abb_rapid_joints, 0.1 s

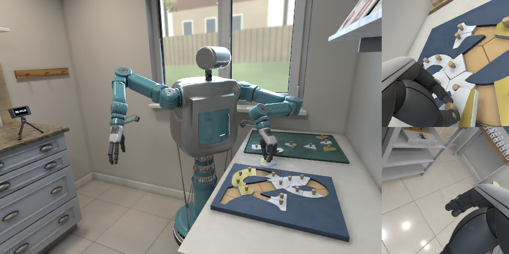R joints 70 147 -90 137 -106 30 -147, 198 -540 122, -5 0 -100, 88 -47 -5, 96, tips 15 -12 123, 21 106 124, 4 106 125. L joints 84 32 -85 119 40 -88 81, 492 75 83, 0 0 -100, -100 8 0, 1, tips 15 -35 124, 16 -60 125, 7 -44 65. Torso joints 260. Base. Camera 1211 -623 527, -88 39 -28, 42 91 -4
T_ROB_R: MoveAbsJ [69.8,146.8,-89.8,137.3,-106.3,29.8,-147.1], vmax, fine, tool0;
T_ROB_R: g_MoveTo 96.0;
T_ROB_R: Set_thumb [15.0,-12.0,123.1];
T_ROB_R: Set_index [21.2,105.6,124.2];
T_ROB_R: Set_middle [4.0,106.3,125.3];
T_ROB_L: MoveAbsJ [84.3,31.6,-85.3,118.6,40.4,-87.6,81.4], vmax, fine, tool0;
T_ROB_L: g_MoveTo 1.4;
T_ROB_L: Set_thumb [15.3,-35.4,123.9];
T_ROB_L: Set_index [16.0,-60.0,125.4];
T_ROB_L: Set_middle [6.8,-43.7,65.2];
Set_torso [259.7];
Set_base [0.0,0.0,0.0];

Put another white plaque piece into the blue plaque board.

T_ROB_R: MoveAbsJ [69.8,146.8,-89.8,137.3,-106.2,29.7,-147.2], vmax, fine, tool0;
T_ROB_L: MoveAbsJ [83.0,24.8,-85.6,114.2,38.1,-93.5,88.4], vmax, fine, tool0;
T_ROB_L: g_MoveTo 0.0;
T_ROB_L: Set_thumb [15.9,-40.3,122.5];
T_ROB_L: Set_index [16.4,-55.6,123.6];
T_ROB_L: Set_middle [6.7,-43.7,65.1];
Set_base [0.1,-0.2,0.0];
